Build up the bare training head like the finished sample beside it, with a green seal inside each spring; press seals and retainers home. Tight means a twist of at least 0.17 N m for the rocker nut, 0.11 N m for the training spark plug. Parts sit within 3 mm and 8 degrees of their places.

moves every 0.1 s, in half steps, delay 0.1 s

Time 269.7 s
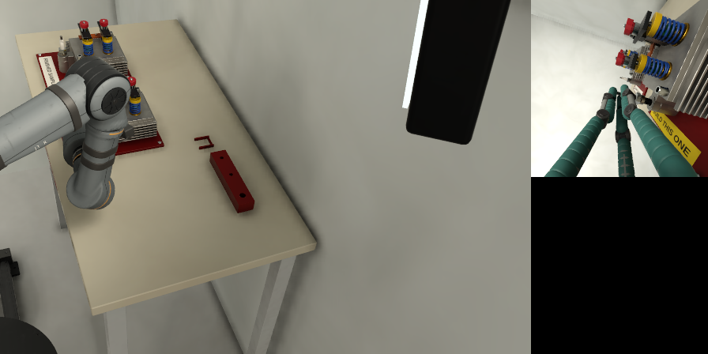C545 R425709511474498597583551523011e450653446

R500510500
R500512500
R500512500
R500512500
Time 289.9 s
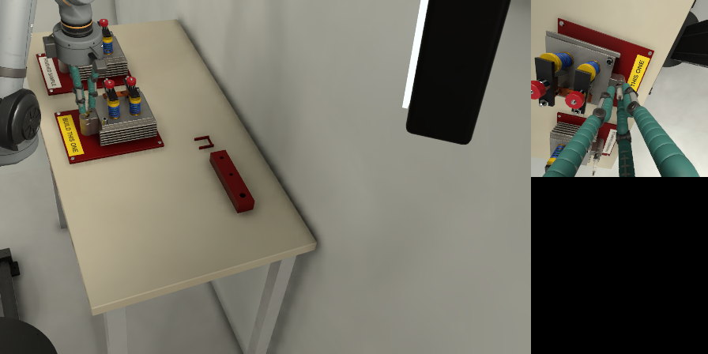C545 R425716512500600500500500400019e418601470

R500500500502402499500
R500500500499438498500
R500500500499478498500
R498500501500496500500
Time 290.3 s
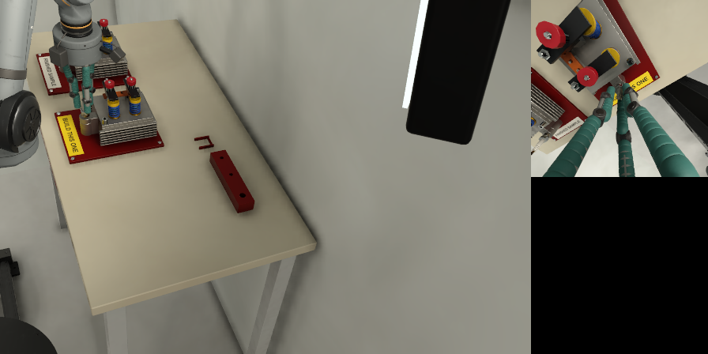C545 R425716512500600500554500416019e417601470

R500500500500500500489
R502500499
hold
hold
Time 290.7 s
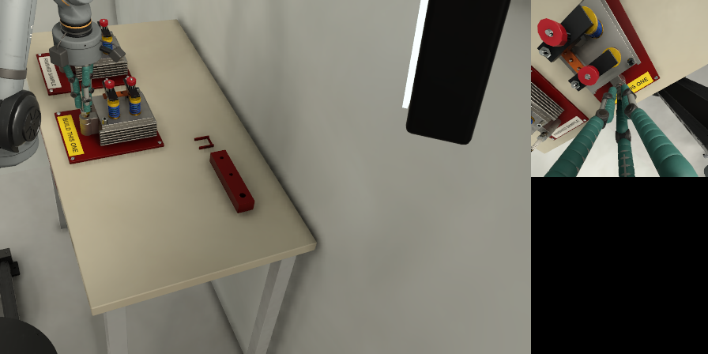C545 R425716512500600500554500416011e417601470

hold
hold
R500500500500506500500
R500500500500544500500
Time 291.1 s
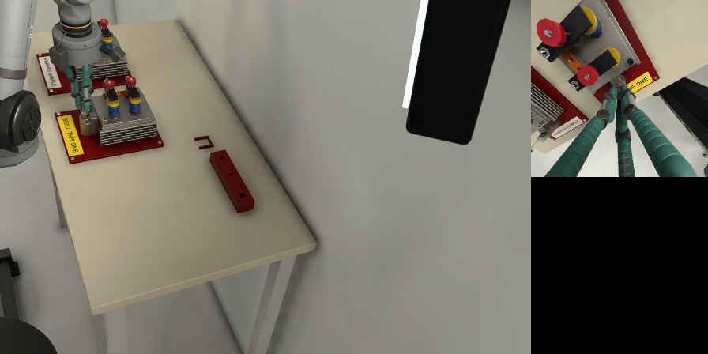C545 R425716512500600500553500415010e418601470

R500500500500584500500
R500500500501602502500
R501500502501604502500
R501500502500604500500
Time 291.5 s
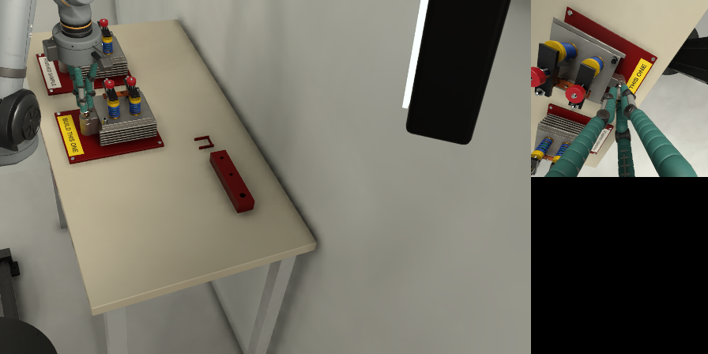C545 R425716512500600500488500401010e417601470

R501500502500606500500
R501500502500606500500
R501500502500606500500
R501500502501606502500
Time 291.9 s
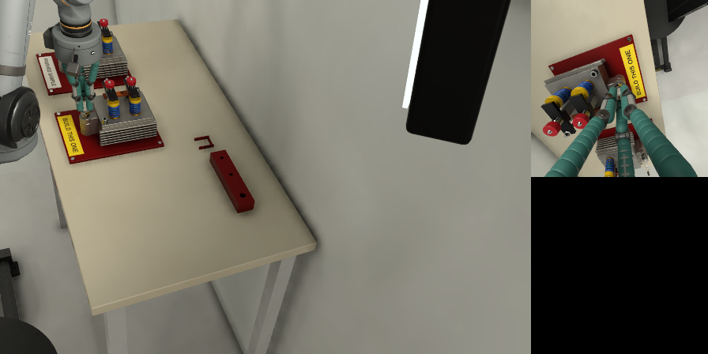C545 R425716512500600500421500439010e417600471

R501500502501606502500
R501500502500606500500
R501500502500606500500
R501500502500606500500
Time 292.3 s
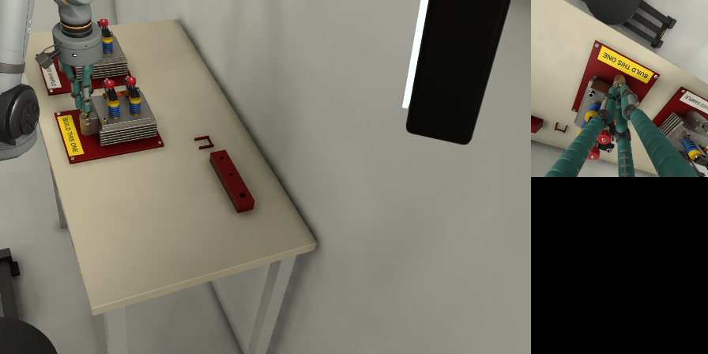C545 R425716512500600500401500512010e416600472

R501500502500606500500
R501500502500604500500e501500497
R501500502502606499500
R501500502502606499500
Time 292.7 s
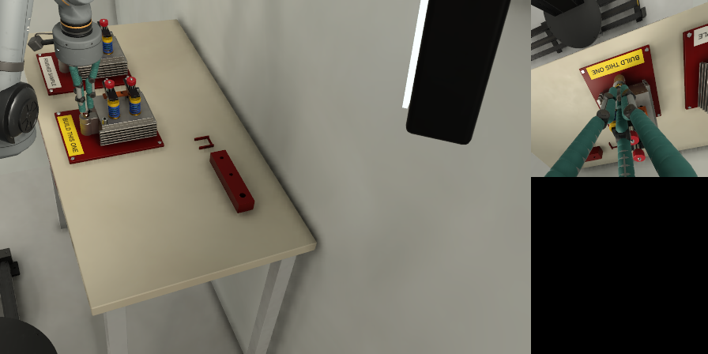C545 R425716512500600500438500578010e416600472

R501500502500606500500
R501500502500606500500
R501500502502606499500
R501500502502606499500
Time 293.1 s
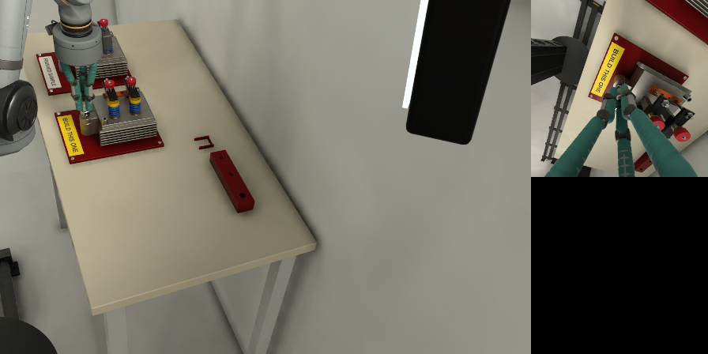C545 R425716512500600500512500599010e415599473

R501500502500606500500
R503500501500606500500
R503500501500606500500
R503500501500606500500
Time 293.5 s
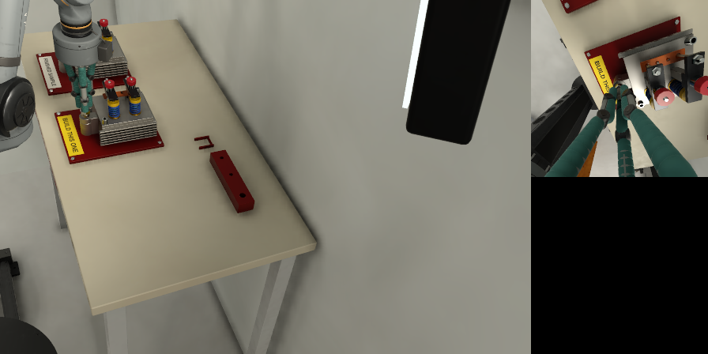C545 R425716512500600500578500562010e414598474

R503500501500606500500
R503500501502606499500
R503500501502598499500
R503500501500562500500
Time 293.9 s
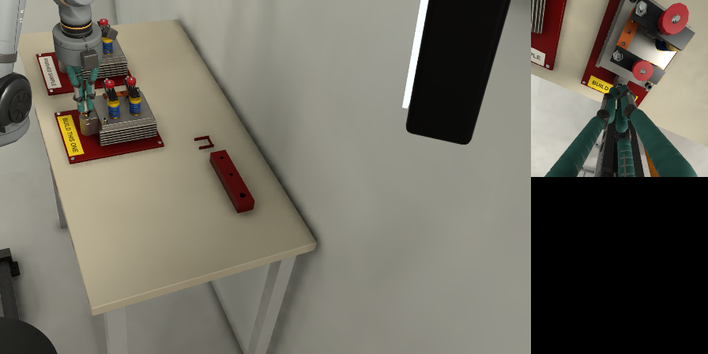C545 R425716512500600501600500491010e413598475

hold
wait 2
R500500500500500500500
hold
hold
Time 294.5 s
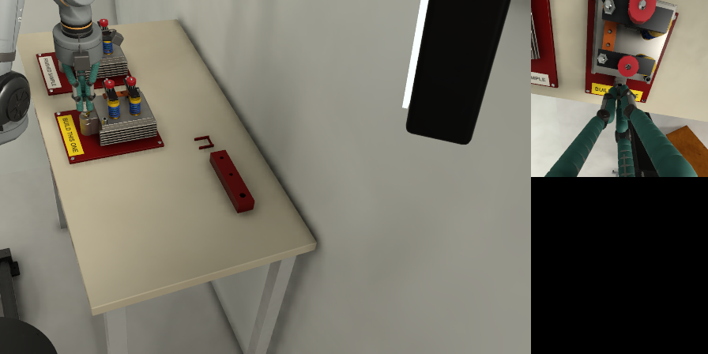C545 R425716512499600500598501480010e413598475

hold
R500500500500500500509
hold
hold
hold
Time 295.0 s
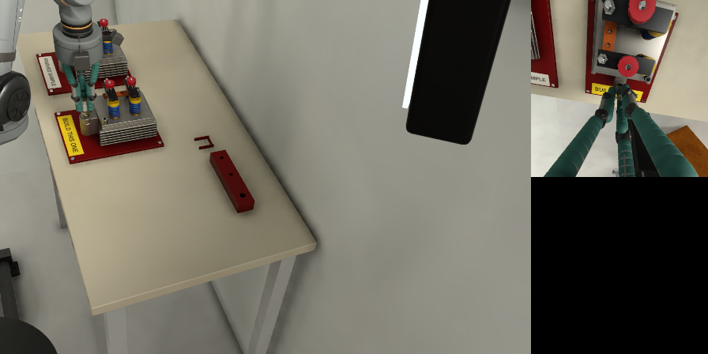C545 R425716512499600500598501480017e413598475

R500500500500482500500
R502500499499442498500
R503500501499410498500
R501500502500396500500
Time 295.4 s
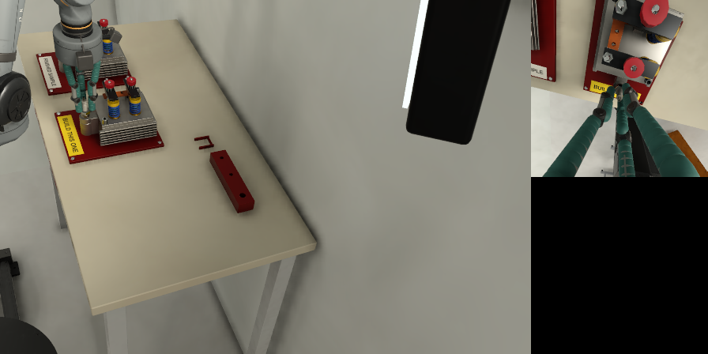C545 R425716512500600500600500508019e413598475

R500502500500396500500
R499502498500396500500
R500500500500394500500
R500498500500394500500
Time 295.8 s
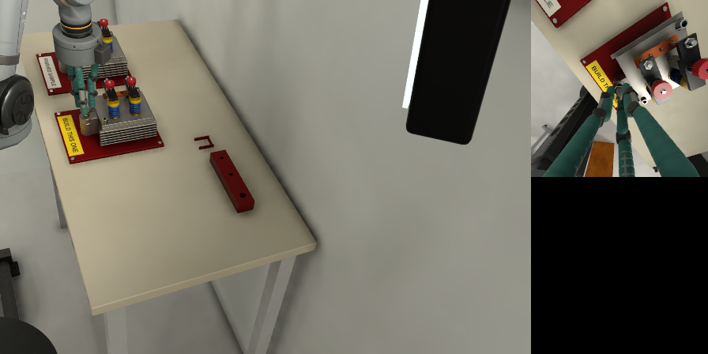C545 R425716512500600500566500576019e414599474

R500500500500394500500
R500500500501396502500
R500500500501396502500
R500500500500394500500
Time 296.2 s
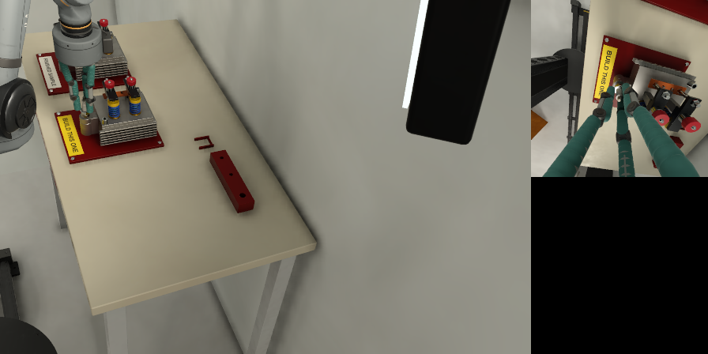C545 R425716512500600500494500600019e415599473

R500500500500394500500
R498500501500394500500
R500500500500394500500
R500500500500396500500
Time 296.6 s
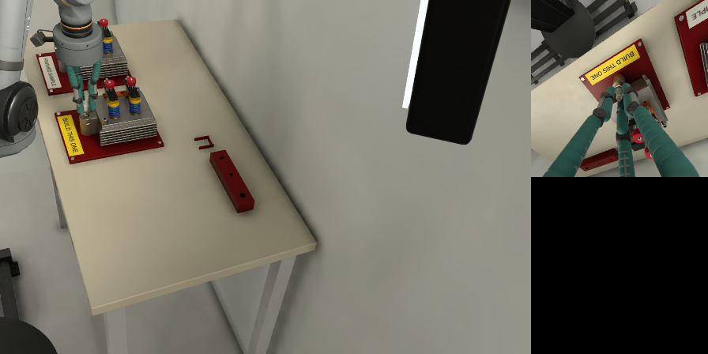C545 R425716512500600500425500566019e416600472

R500500500500394500500
R500500500500394500500
R500500500500394500500
R500500500500396500500
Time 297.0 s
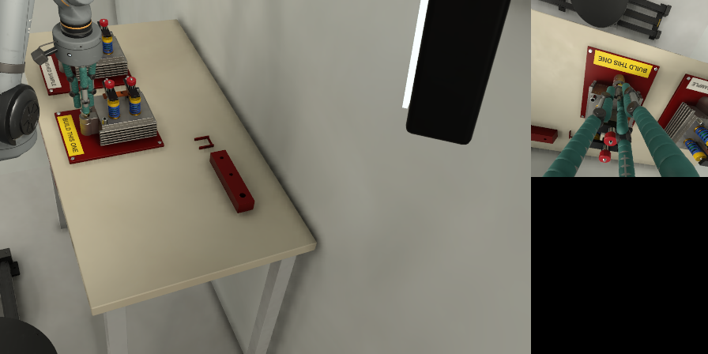C545 R425716512500600500400500503019e417600472

R500500500500396500500
R500500500500394500500
R500500500500394500500
R500500500500394500500
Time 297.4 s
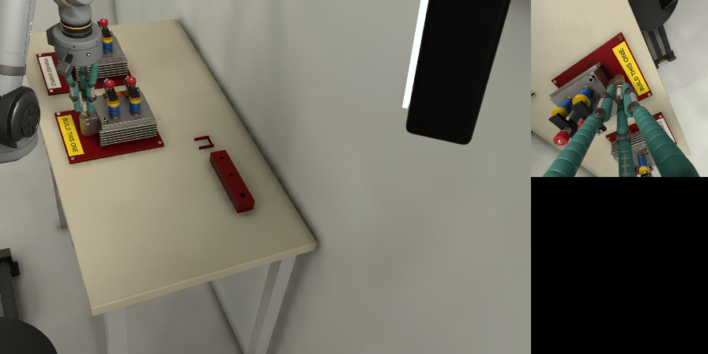C545 R425716512500600500434500425019e417601471

R500500500500394500500
R500500500500394500500
R500500500500396500500
R500500500502396499500
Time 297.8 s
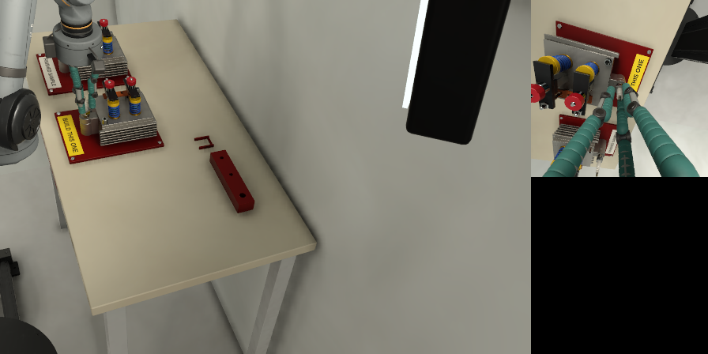C545 R425716512500600500496500400019e418601471

R500500500502410499500
R500500500499450498500
hold
R500500500500498500500
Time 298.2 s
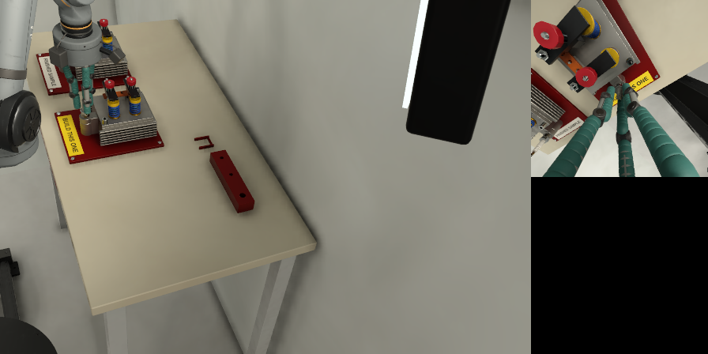C545 R425716512500600500554500416019e417601470

R500500500500500500481
hold
R500500500
hold
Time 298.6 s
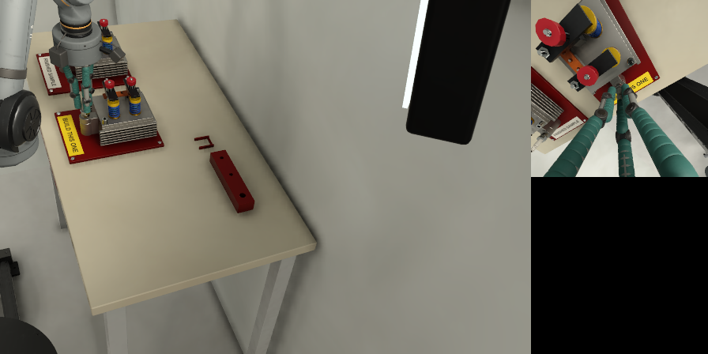C545 R425716512500600500554500416011e417601470

hold
hold
hold
hold
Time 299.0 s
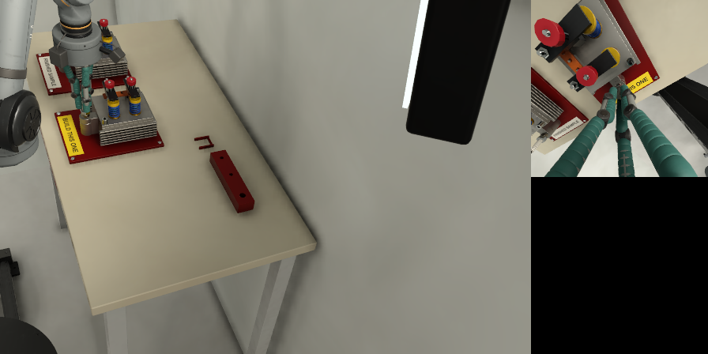C545 R425716512500600500554500416009e417601470

R501500502500516500500
R501500502501556502500
R501500502501590502500
R501500502500602500500
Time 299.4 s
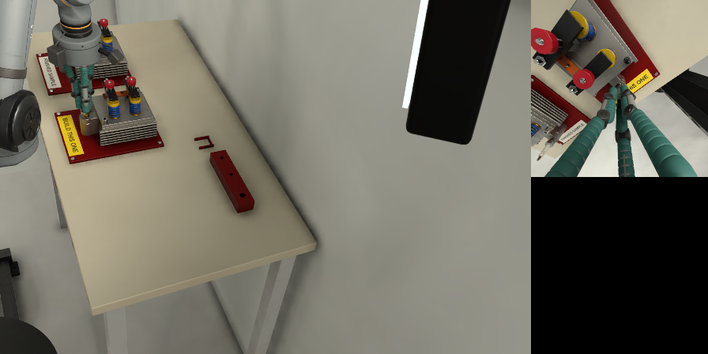C545 R425716512500600500529500404009e418601470

R501500502500606500500
R501500502500606500500
R501500502500604500500
R501500502500604500500
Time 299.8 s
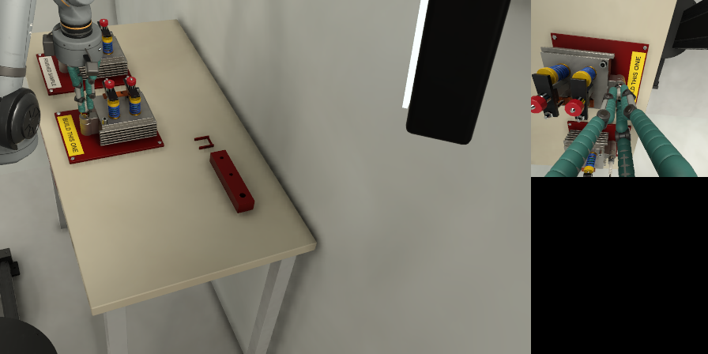C545 R425716512500600500454500411009e417601471

R501500502500606500500
R501500502500606500500
R501500502500604500500
R501500502500604500500
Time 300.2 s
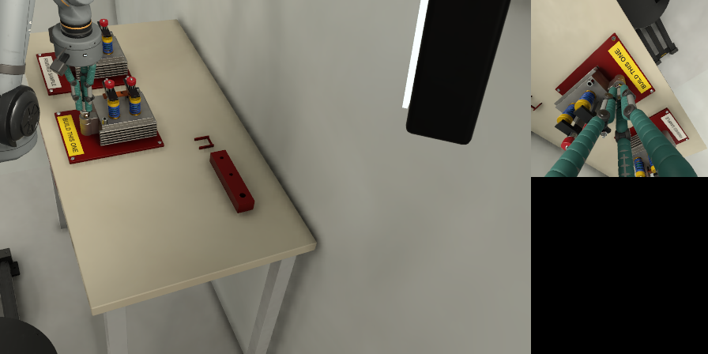C545 R425716512500600500405500469009e417600472

R501500502500606500500
R501500502502606499500
R501500502502606499500
R501500502501604502500
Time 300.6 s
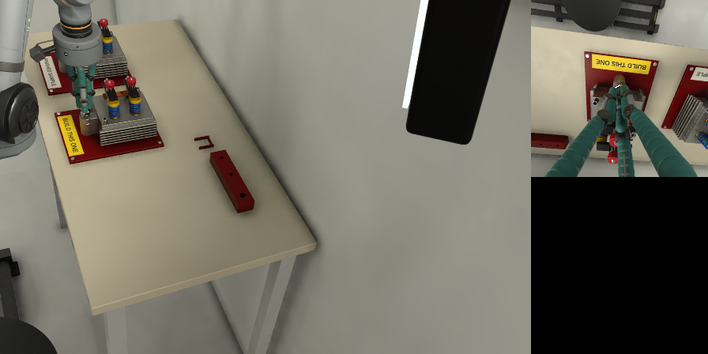C545 R425716512500600500407500536009e416600473

R501500502501604502500e503500497
R501500502500604500500
R501500502500606500500
R501500502500606500500
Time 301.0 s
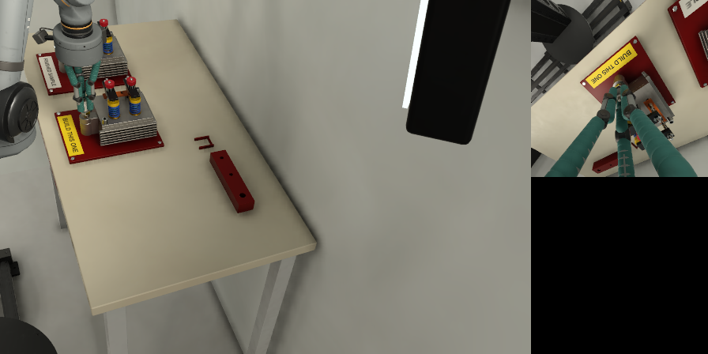C545 R425716512500600500467500594009e416599473

R501500502500604500500
R501500502500604500500
R501500502500598500500
R501500502500580500500
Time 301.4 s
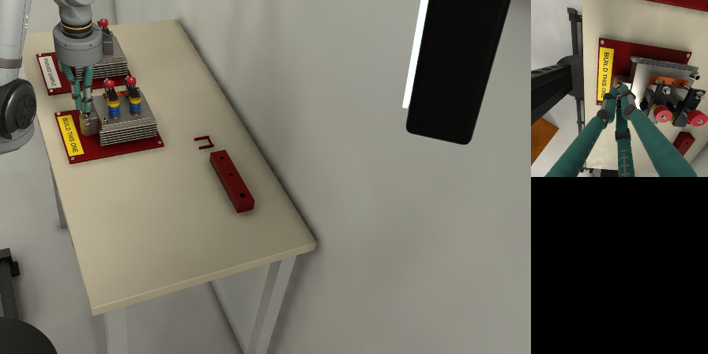C545 R425716512499600500543501591009e415599474

R501500502502564499500
R501500502502558499500
R501500502500548500500
R501500502500528500500
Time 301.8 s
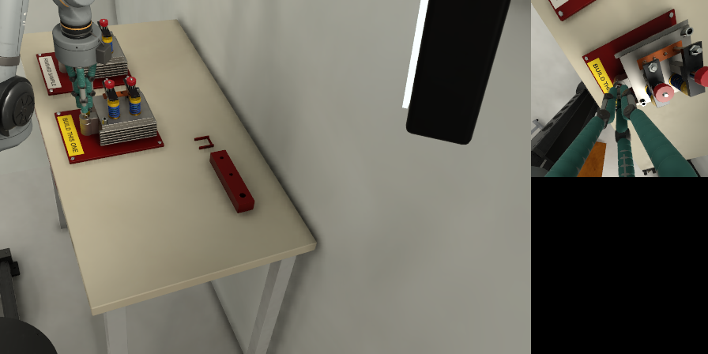C545 R425716512500600500579500561009e414598474

hold
hold
R501500502500500500510
hold
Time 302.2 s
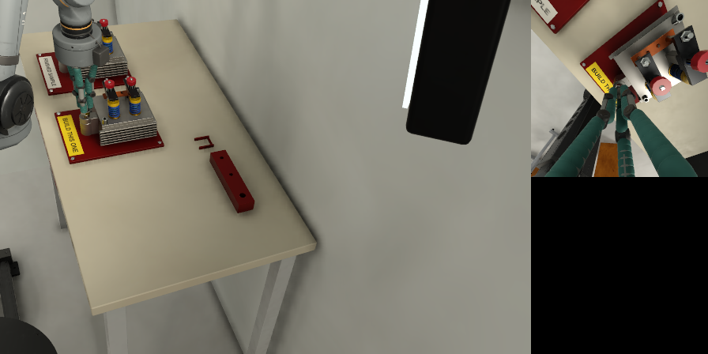C545 R425716512500600500584500555009e414598474

hold
hold
hold
R499486498
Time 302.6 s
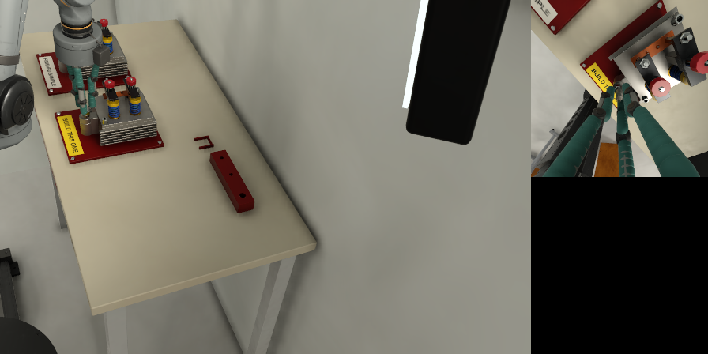C545 R425716512500600500584500555019e414598475

R499468498500500500540
R499450496500500500540
R498436494500500500540
R494426491
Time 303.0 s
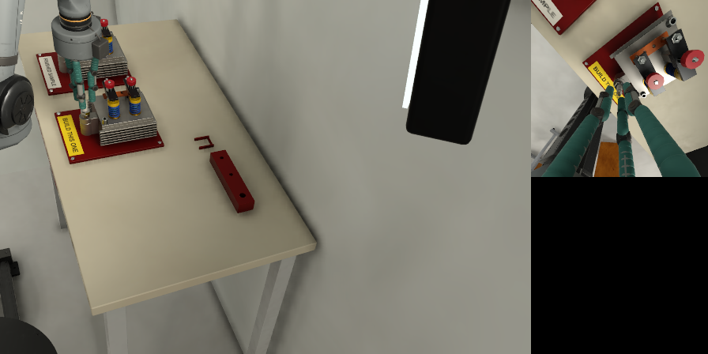C545 R425710512500600501584500555027e413596470

R491418488
R490422485
R490432485
R494444490
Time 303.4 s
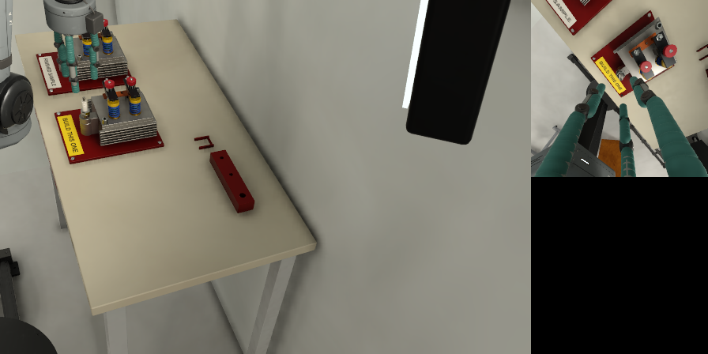C545 R423692509500600501584499555061e408592456

R496456495
R499474498
R499492498
hold
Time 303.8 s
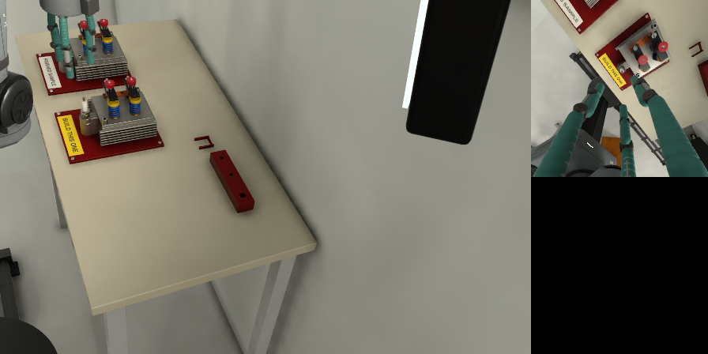C545 R422684508500600501584500555061e407591453

hold
hold
hold
hold
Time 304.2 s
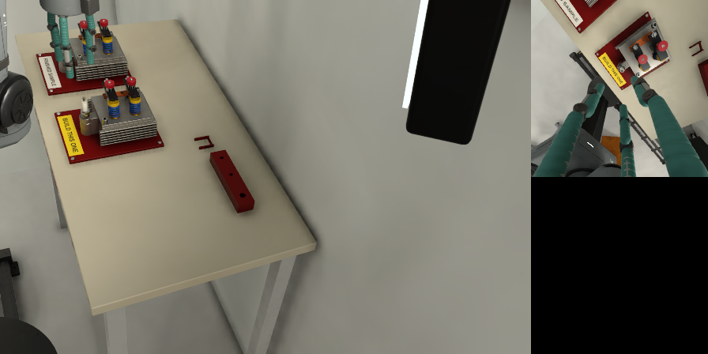C545 R422684508500600500584500555061e407591454

hold
hold
hold
hold
